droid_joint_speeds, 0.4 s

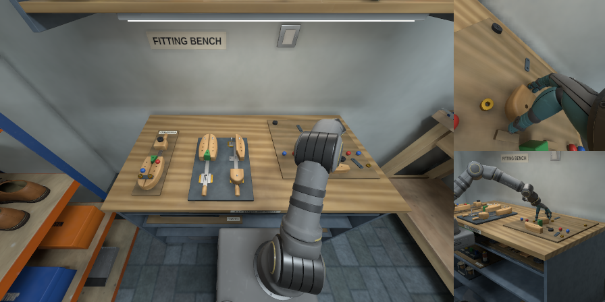R joints 9 42 -31 82 53 31 -48, 570 -266 41, 0 0 -100, 95 -33 0, 78, tips 13 -6 105, 18 85 106, 3 85 106. Torso joints 474. Base. Head 0 49. Camera 18 158 623, 65 0 -76, 0 -100 0

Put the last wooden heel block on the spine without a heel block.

[-0.04, 0.02, -0.06, 0.00, 0.08, 0.02, -0.05, 0.06, 0.000, 0.006, -0.001, 0.000, -0.005, 0.000, 0.000, -0.005, 0.000, -0.001, 0.000, 0.000, 0.000, 0.00, 0.00]
